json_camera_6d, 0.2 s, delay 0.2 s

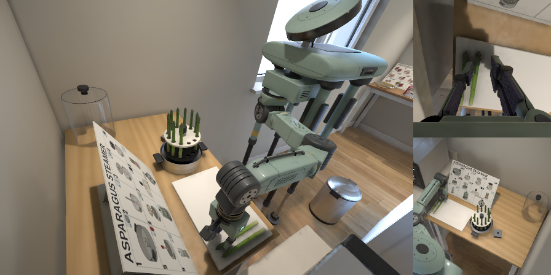R 44 283 529, -8 78 62, -67 -50 54, 32. Base. Camera 1423, 12 -80 -59
{"arm": {"position": [0.044, 0.283, 0.529], "rotation": [-0.737, 0.377, -0.561, -0.671, -0.504, 0.543], "gripper": 0.032}, "base": [0.000, 0.000, 0.000]}

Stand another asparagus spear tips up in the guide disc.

{"arm": {"position": [0.040, 0.295, 0.541], "rotation": [-0.725, 0.380, -0.574, -0.683, -0.504, 0.529], "gripper": 0.032}, "base": [0.000, 0.000, 0.000]}
